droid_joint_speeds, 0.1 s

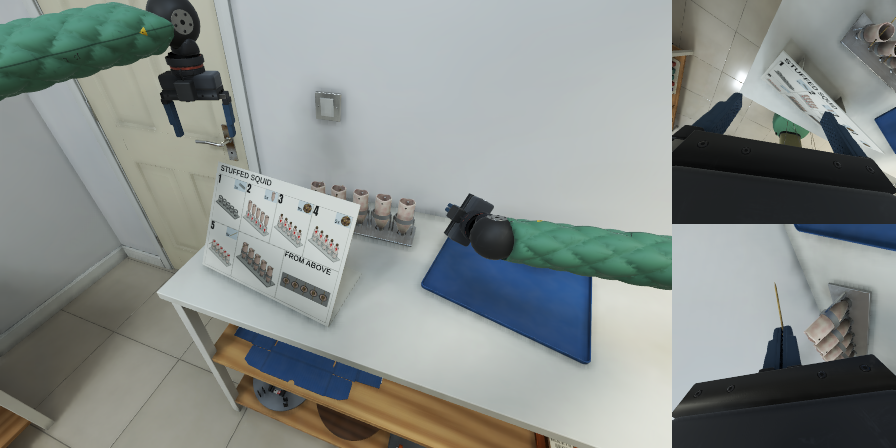R joints 77 67 -96 127 2 -58 28, 779 -306 172, 93 3 -35, -33 45 -83, 1. L joints 105 50 -92 97 -80 98 -133, 806 298 375, 0 0 -100, 0 -100 0, 110. Torso joints 726. Base. Camera 149 -1 636, 77 0 -63, 0 -100 0

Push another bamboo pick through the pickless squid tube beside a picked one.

[0.08, -0.12, -0.13, -0.01, -0.15, 0.15, -0.51, 1.00, 0.00, 0.00, 0.00, 0.00, 0.00, -0.01, 0.00, 0.00, 0.005, 0.000, 0.000, 0.00]
